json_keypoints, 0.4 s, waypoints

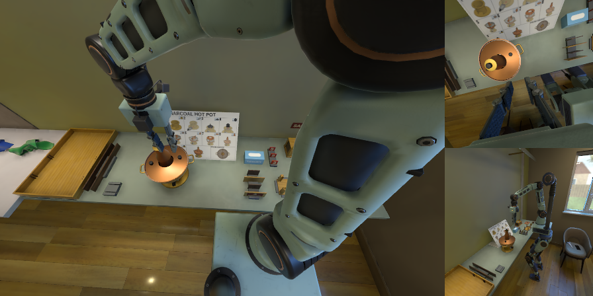R 275 338 1096, 0 0 -100, 1 -100 0, 33. Base. Camera -7 139 1493, 58 3 -81, 5 -100 0
{"arm": {"points": [274.3, 337.8, 1215.8, 274.4, 364.3, 1095.9, 274.8, 311.8, 1095.8]}, "base": [0.0, 0.0, 0.000]}

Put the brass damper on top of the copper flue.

{"done": true}
